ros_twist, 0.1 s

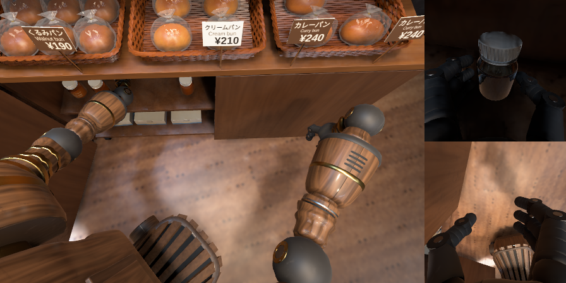R 692 -37 546, 0 0 -100, -23 -97 0, 60, tips 0 -40 145, 23 38 146, 0 38 146, -23 38 146. L 457 789 421, 51 84 -21, 85 -52 0, 66, tips 0 43 145, 23 -41 146, 0 -42 147, -23 -41 146. Camera 311 55 1254, 19 21 -96, 74 -68 0

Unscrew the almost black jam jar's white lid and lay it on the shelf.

right_twist: {linear: {x: 0.000, y: 0.000, z: 0.000}, angular: {x: 0.00, y: 0.00, z: 0.00}}
right_gripper: {position: 0.060}
right_thumb: {thumb_x: 0.000, thumb_y: 0.000, thumb_z: 0.000}
right_index: {index_x: 0.000, index_y: 0.000, index_z: 0.000}
right_middle: {middle_x: 0.000, middle_y: 0.000, middle_z: 0.000}
right_ring: {ring_x: 0.000, ring_y: 0.000, ring_z: 0.000}
left_twist: {linear: {x: 0.000, y: 0.000, z: 0.000}, angular: {x: 0.00, y: 0.00, z: 0.00}}
left_gripper: {position: 0.057}
left_thumb: {thumb_x: 0.000, thumb_y: 0.000, thumb_z: 0.000}
left_index: {index_x: 0.000, index_y: 0.000, index_z: 0.000}
left_middle: {middle_x: 0.000, middle_y: 0.000, middle_z: 0.000}
left_ring: {ring_x: 0.000, ring_y: 0.000, ring_z: 0.000}
